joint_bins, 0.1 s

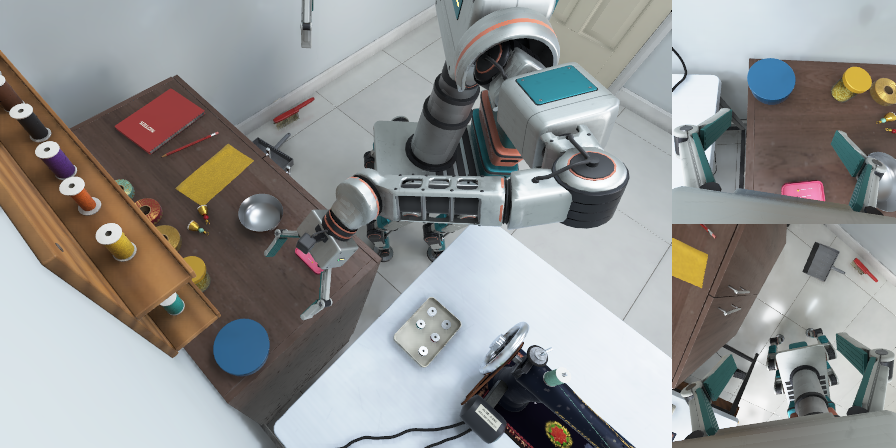R joints 124 4 -101 84 -92 102 -136, 494 38 1060, 0 0 -100, 0 -100 0, 144. L joints 31 104 -42 112 77 -56 78, 511 694 929, 52 33 -79, 53 -85 0, 144. Torso joints 250. Camera 456 996 1710, -5 -50 -86, -100 0 6

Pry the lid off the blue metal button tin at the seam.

128 128 128 128 128 128 128 255 127 120 129 121 119 125 133 255 128
